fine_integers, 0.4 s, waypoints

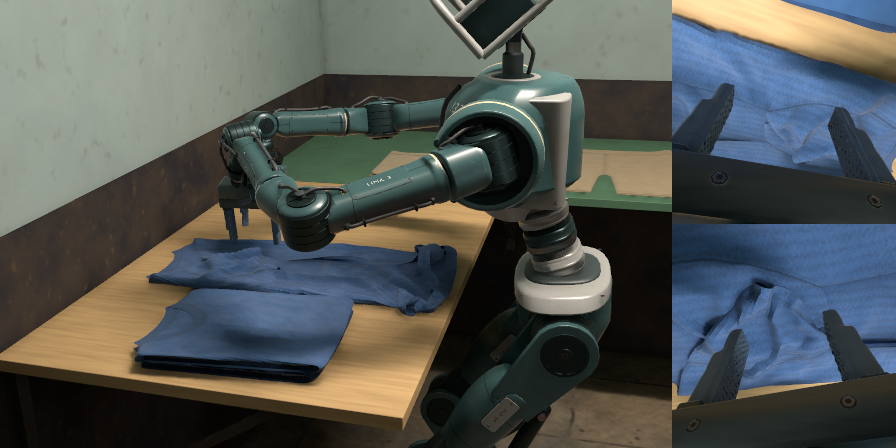R 564 -74 895, -3 20 -98, -99 -15 0, 62. L 508 113 929, 0 -17 -99, 100 4 0, 79. Base. Camera -69 1571 1489, 26 -91 -33, -96 -26 -3
56356,-7364,89528,-22719,19615,2252,6235,50791,11267,92873,20870,21764,-1823,7854,0,0,0

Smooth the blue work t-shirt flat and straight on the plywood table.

57686,-8062,90057,-20498,22235,1349,6635,50794,11265,92879,20870,21762,-1821,7854,9,-4,0
